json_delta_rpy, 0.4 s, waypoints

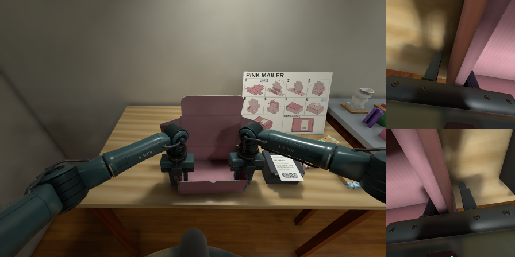R 469 -182 19, -18 -1 -98, 4 -100 0, 34. L 463 52 19, -17 -1 -99, 0 -100 1, 36. Base. Head 0 40. Camera 114 0 575, 76 0 -64, 0 -100 0

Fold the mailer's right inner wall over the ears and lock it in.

{"right": {"position": {"x": 3.2, "y": -1.3, "z": 18.4}, "rotation": {"roll": -0.1, "pitch": 0.3, "yaw": -0.1}, "grip": 0.32}, "left": {"position": {"x": 2.8, "y": -0.2, "z": 19.2}, "rotation": {"roll": -0.1, "pitch": 0.1, "yaw": -0.1}}, "head": {"pan": 0.1, "tilt": 0.0}}
